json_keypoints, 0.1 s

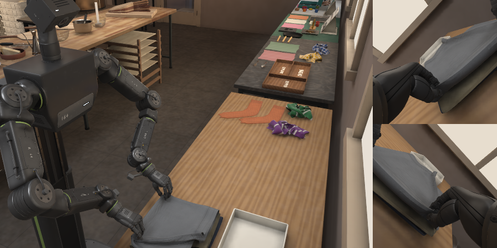R 428 -109 884, 26 2 -97, 96 9 26, 4, tips 14 29 104, 19 45 106, 3 45 107, -12 46 103, -23 72 92. L 428 101 883, 26 -2 -97, -96 8 -26, 5, tips 13 -29 104, 18 -47 106, 5 -47 105, -12 -46 104, -26 -47 93. Base. Camera 920 -833 1836, -34 80 -49, 92 40 1
{"right": {"points": [397.0, -111.5, 999.5, 416.2, -110.2, 880.4, 439.3, -108.1, 886.6], "thumb": [13.8, 28.5, 104.2], "index": [19.0, 45.1, 106.3], "middle": [3.4, 45.2, 106.8], "ring": [-11.8, 46.3, 103.2], "little": [-23.3, 72.2, 92.0]}, "left": {"points": [396.9, 104.3, 999.2, 415.7, 102.4, 880.1, 439.4, 100.5, 886.4], "thumb": [12.7, -29.4, 104.0], "index": [17.6, -46.8, 106.3], "middle": [4.7, -46.5, 105.4], "ring": [-11.6, -46.1, 103.8], "little": [-25.8, -47.0, 93.4]}, "base": [0.0, 0.0, 0.000]}

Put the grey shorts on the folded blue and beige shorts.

{"right": {"points": [397.3, -111.6, 999.9, 396.2, -112.1, 875.4, 459.8, -106.3, 892.4], "thumb": [12.8, 7.5, 104.1], "index": [18.0, 68.1, 105.3], "middle": [3.7, 68.1, 106.0], "ring": [-11.8, 68.3, 103.2], "little": [-22.8, 71.9, 92.1]}, "left": {"points": [396.8, 104.6, 999.7, 394.8, 104.1, 875.0, 460.1, 99.0, 892.4], "thumb": [12.7, -6.4, 104.0], "index": [17.6, -68.8, 105.3], "middle": [2.7, -69.5, 104.4], "ring": [-10.6, -67.1, 102.8], "little": [-23.9, -68.3, 92.4]}, "base": [0.0, 0.1, 0.000]}
